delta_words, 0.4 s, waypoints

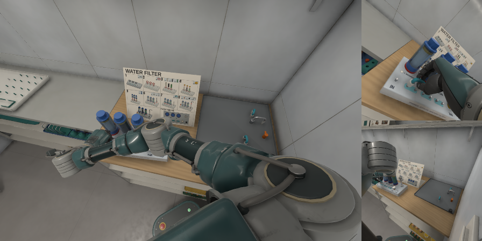R -359 626 304, 4 96 28, 15 -28 95, 7, tips 14 36 124, 24 57 125, 6 59 125, -10 43 56, -22 42 51. Base. Head -27 56. Camera 737, 0 83 56, 100 0 0

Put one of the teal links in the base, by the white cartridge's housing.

R left 1 down 10 tipaway 0 close 7t501513496i498493497m500494497r500500500l500500500 B500500500 E500500
